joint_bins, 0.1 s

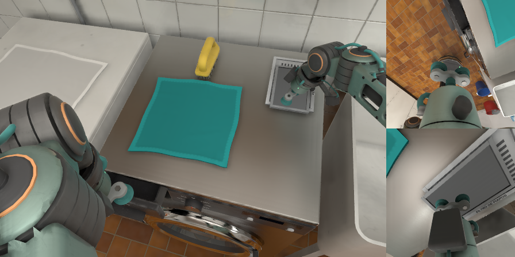R joints 108 17 -2 38 -12 -55 -27, 772 -409 860, 29 10 -95, 35 -94 1, 40. L joints 145 -7 13 63 11 -82 3, 622 126 1114, 0 0 -100, 0 -100 0, 40. Torso joints 549. Camera 441 45 1499, 50 -20 -84, -48 -87 -8

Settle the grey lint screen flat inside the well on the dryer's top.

125 133 132 125 123 136 125 255 128 128 128 128 128 128 128 255 128
